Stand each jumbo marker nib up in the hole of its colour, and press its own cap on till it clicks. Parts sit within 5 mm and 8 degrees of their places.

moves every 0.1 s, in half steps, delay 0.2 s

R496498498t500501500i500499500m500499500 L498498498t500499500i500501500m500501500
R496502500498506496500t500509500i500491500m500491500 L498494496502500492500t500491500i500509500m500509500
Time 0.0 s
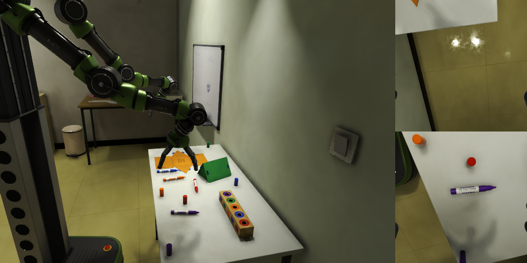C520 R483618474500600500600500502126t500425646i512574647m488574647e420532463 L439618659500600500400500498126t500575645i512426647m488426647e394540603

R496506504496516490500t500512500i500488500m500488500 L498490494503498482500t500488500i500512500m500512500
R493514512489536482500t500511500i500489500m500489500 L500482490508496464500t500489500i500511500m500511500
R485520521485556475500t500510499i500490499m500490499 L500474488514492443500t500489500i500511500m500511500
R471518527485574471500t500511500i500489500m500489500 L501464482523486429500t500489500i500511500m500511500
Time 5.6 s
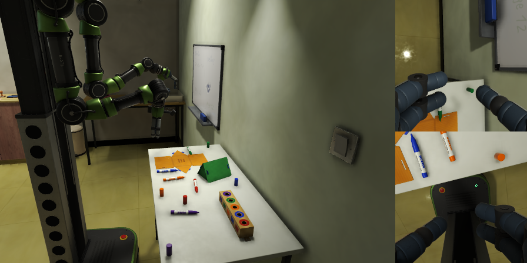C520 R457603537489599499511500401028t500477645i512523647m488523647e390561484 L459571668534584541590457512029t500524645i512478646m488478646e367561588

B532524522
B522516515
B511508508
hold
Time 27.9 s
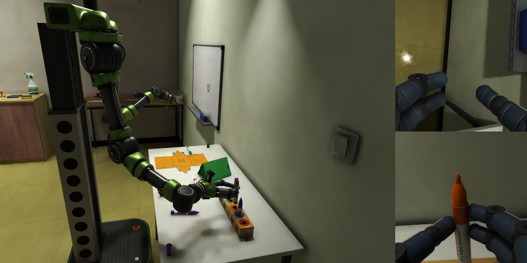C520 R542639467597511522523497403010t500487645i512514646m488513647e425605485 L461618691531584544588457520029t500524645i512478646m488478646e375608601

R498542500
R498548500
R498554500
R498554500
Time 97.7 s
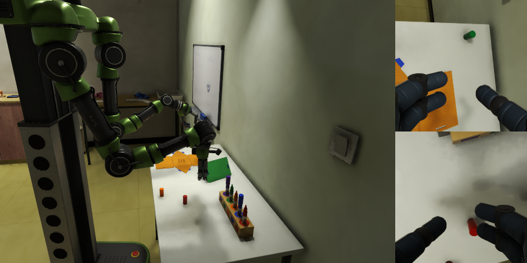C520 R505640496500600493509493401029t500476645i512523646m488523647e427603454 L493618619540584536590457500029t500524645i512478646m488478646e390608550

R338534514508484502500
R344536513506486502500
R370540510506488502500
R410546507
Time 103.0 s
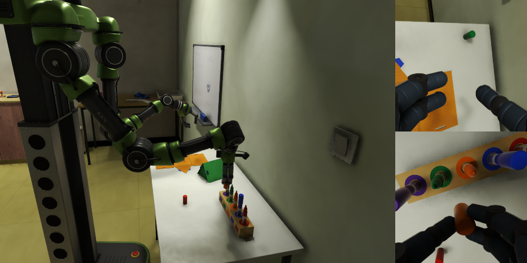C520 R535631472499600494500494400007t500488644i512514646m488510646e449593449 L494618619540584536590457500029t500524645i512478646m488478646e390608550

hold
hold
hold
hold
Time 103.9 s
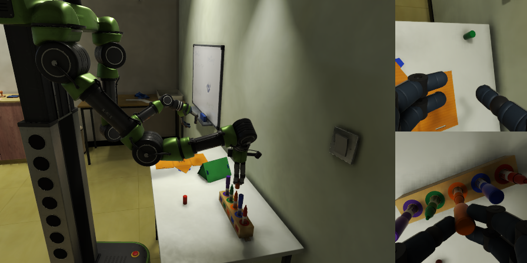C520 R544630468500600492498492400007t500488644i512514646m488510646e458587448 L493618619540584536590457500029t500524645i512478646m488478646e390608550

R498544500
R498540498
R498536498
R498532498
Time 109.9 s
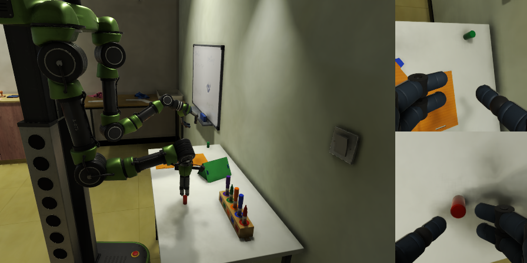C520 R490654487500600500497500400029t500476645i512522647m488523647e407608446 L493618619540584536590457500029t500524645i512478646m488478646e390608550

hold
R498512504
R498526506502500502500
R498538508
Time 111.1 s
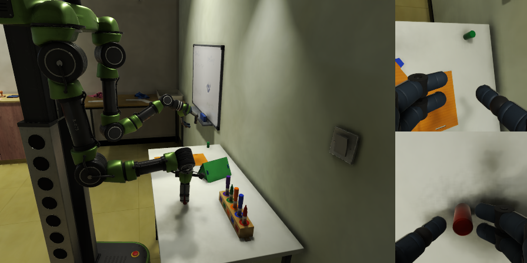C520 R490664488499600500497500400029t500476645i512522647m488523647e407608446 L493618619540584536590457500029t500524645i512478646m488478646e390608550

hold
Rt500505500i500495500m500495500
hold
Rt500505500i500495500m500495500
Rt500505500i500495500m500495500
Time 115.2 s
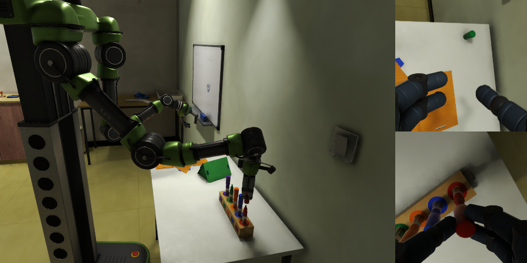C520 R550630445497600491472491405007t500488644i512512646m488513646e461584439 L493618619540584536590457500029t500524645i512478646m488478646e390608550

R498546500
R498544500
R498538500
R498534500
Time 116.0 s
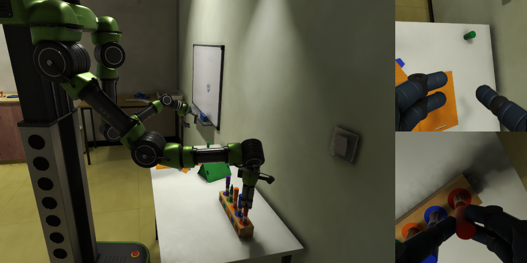C520 R550640445497599490472489405006t500489643i512511645m488514645e462584439 L493618619540584536590457500029t500524645i512478646m488478646e390608550

R496478498
R494474498
R496476498500500500500
hold
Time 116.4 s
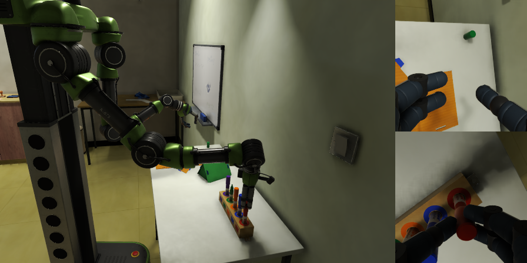C520 R550639445496599490472489405006t500489643i512511645m488514646e461584439 L494618619540584536590457500029t500524645i512478646m488478646e390608550

hold
hold
hold
hold
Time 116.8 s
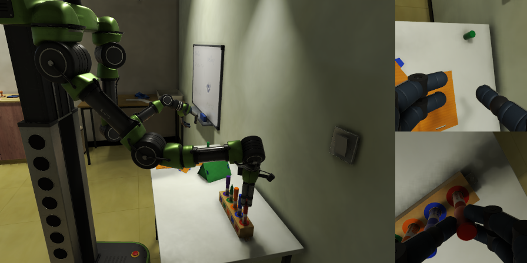C520 R550637445496599490472489405006t500489643i512511645m488514646e461584439 L493618619540584536590457500029t500524645i512478646m488478646e390608550

hold
hold
hold
hold
hold
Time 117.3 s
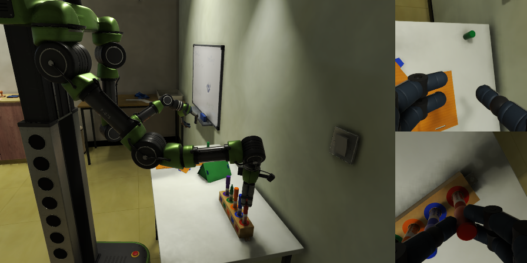C520 R550637445496599490472489405006t500489643i512511645m488514646e461584439 L493618619540584536590457500029t500524645i512478646m488478646e390608550

hold
R498506500
R498514500
R498520500
R498520500
R498514500m500476489
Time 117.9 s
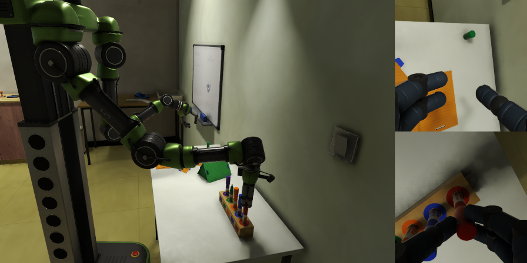C520 R550639445496599490472489405006t500489643i512511645m488515646e461584439 L493618619540584536590457500029t500524645i512478646m488478646e390608550

R498508500
hold
hold
Rt500518491i500485493m500482492
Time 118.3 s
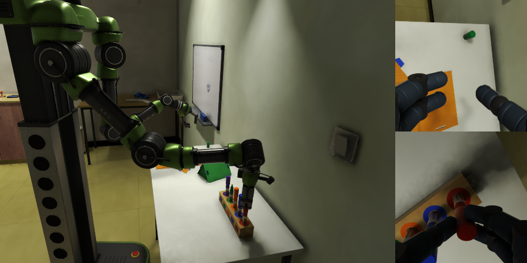C520 R550640445496599490472489405006t500489643i512511645m488514646e461584439 L493618619540584536590457500029t500524645i512478646m488478646e390608550

Rt500506497i500495498m500494498
Rt500499500i500501500m500501500
Rt500498500i500502500m500502500
Rt500497500i500503500m500503500
Rt500496500i500504500m500503500
Rt500491501i500509501m500506500
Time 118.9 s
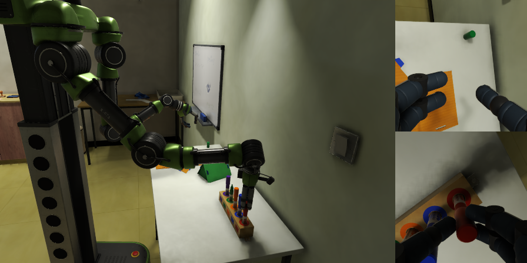C520 R550641445496599490472489405012t500486643i512514645m488517646e461584439 L493618619540584536590457500029t500524645i512478646m488478646e390608550

Rm500505500
Rt500494502m500503500
hold
R498496498 L500500502
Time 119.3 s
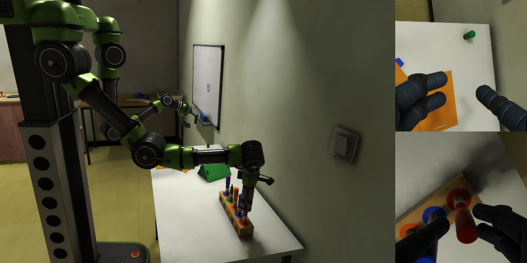C520 R550641445496599490472489405027t500478645i512521646m488523647e461585439 L493618619540584536590457500029t500524645i512478646m488478646e390608550

R496480498 L508508510496498504500
R490462492500502498500 L521522523490496508500
R461452475498510492500 L544542549483494517500
R430452454496516488500 L562564570475492523500
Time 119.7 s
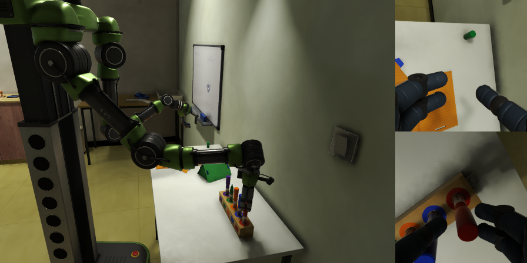C520 R550640445496599490472489405028t500477646i512522646m488523647e461585439 L494619619539585536591458501029t500524645i512478646m488478646e391608550

R398462431493522484500 L579578587469490529500
R377472418493526482500 L585584593465488531500
R365482411493530480500 L589586597465488533500
R359486407493532480500 L589586597465488533500
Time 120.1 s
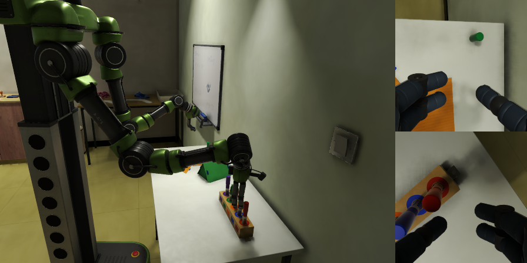C520 R540633437502599488463489408028t500477646i512522646m488523647e451592438 L504629630526593525595471510029t500524645i512478646m488478646e405608561

R359486405493532480500 L585586593469488531500
R359486405491532480500 L575584581473490527500
R361486407491532480500 L552574558481492519500
R361488407491532478500 L529560533488496512500
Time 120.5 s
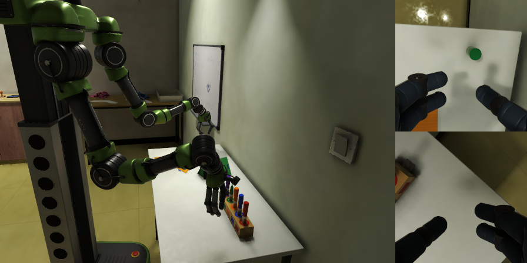C520 R516630421512598483445492417028t500477646i512522646m488523647e421605437 L519645647505600506598493521029t500524645i512478646m488478646e432595584

R363486407491530478500 L510540512494498506500
R369488410491530480500 L502520502
R391490428493524484500
R420494447496518488500
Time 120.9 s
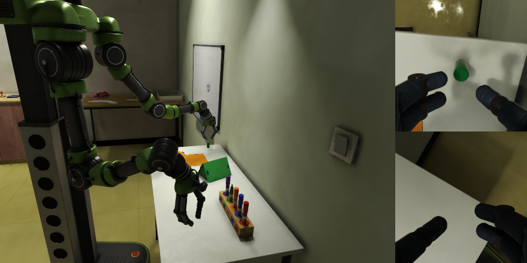C520 R495628406520595476431496428028t500477646i512522646m488523647e400608442 L523654651500600500597500523029t500524645i512478646m488478646e440588591

R453496468
R477498483498506498500
hold
hold
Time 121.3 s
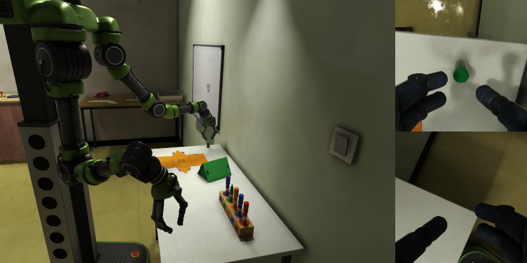C520 R485627400523593473426499433028t500477646i512522646m488523647e393608447 L523654651500600500597500523029t500524645i512478646m488478646e440588591

hold
hold
hold
hold
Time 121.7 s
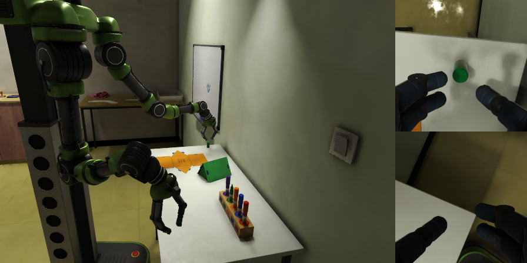C520 R484627399522593472425498434028t500477646i512522646m488523647e392608447 L523654651500600500597500523029t500524645i512478646m488478646e440588591

L500496500
hold
hold
hold
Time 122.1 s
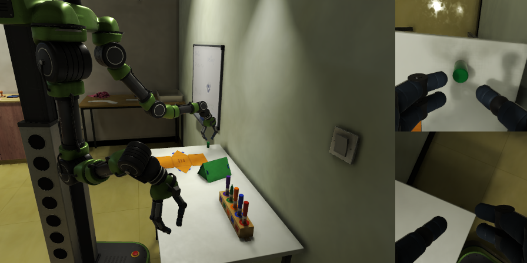C520 R484627399522593472425498434028t500477646i512522646m488523647e392608447 L523654651500600500597500523029t500524645i512478646m488478646e440588591

L498498498
hold
hold
hold
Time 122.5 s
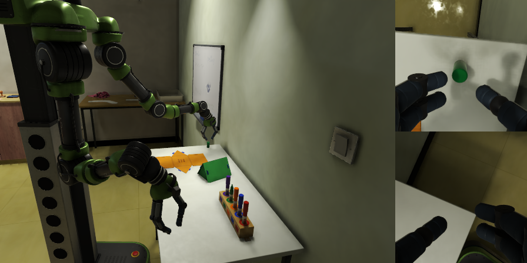C520 R484627399522593472425498434028t500477646i512522646m488523647e392608447 L523654651500600500597500523029t500524645i512478646m488478646e440588591

hold
hold
hold
L496512502
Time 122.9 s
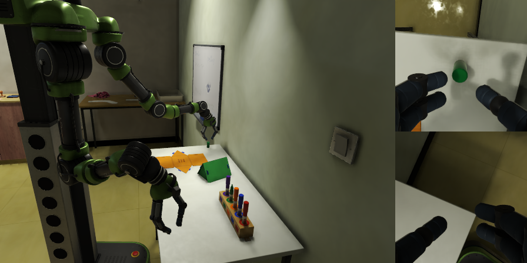C520 R484627399522593472425498434028t500477646i512522646m488523647e392608447 L523654651500600500597500523029t500524645i512478646m488478646e440588591

L496524504
L496536504
L496540504500498498500
L496540502
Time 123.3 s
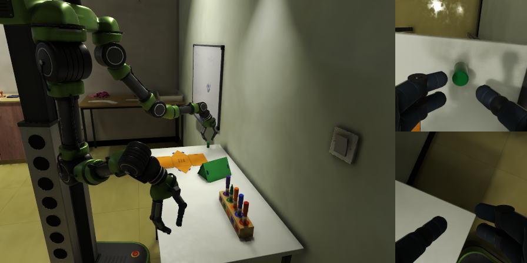C520 R484627399522593472425498434028t500477646i512522646m488523647e392608447 L523657651500600500597500523029t500524645i512478646m488478646e441587592

L498536500
L498524500
L498512498
hold
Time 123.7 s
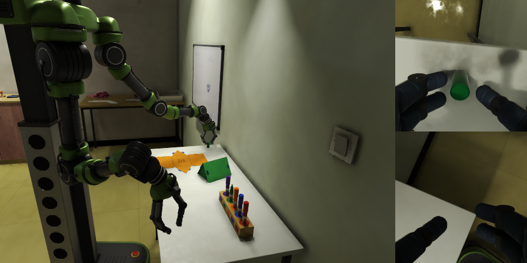C520 R484627399522593472425498434028t500477646i512522646m488523647e392608447 L523663652500600500597500524029t500524645i512478646m488478646e442586593

hold
hold
hold
hold
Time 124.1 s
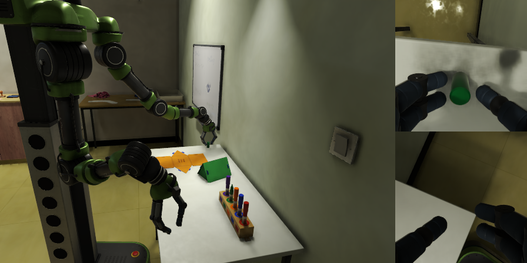C520 R484627399522593472425498434028t500477646i512522646m488523647e392608447 L523664652500600500597500524029t500524645i512478646m488478646e442586593

hold
hold
hold
Lt500496500i500505500m500505500
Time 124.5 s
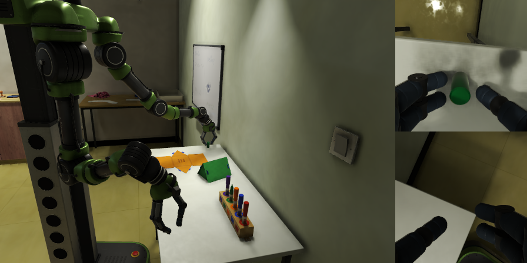C520 R484627399522593472425498434028t500477646i512522646m488523647e392608447 L523664652500600500597500524029t500524645i512478646m488478646e442586593

hold
Lt500496500i500505500m500505500
Lt500496500i500505500m500505500
Lt500496500i500505500m500505500
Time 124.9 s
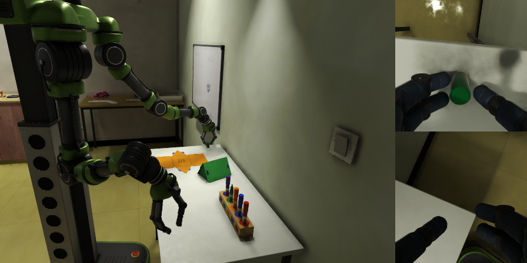C520 R484627399522593472425498434028t500477646i512522646m488523647e392608447 L523664652500600500597500524021t500520645i512482647m488482647e442586593

Lt500496500i500505500m500505500
Lt500496500i500505500m500505500
Lt500498500i500505500m500505500
Lt500501500i500500499m500502500
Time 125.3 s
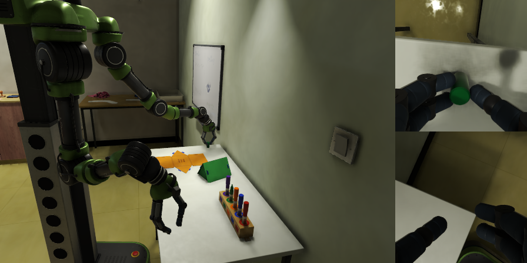C520 R484627399522593472425498434028t500477646i512522646m488523647e392608447 L523664652500600500597500524013t500517645i512486647m488487647e442586593

Lt500492496i500506497m500506497
Lt500480491i500514494m500513494
Lt500471485i500522490m500520490
L498490498t500477488i500520491m500517492
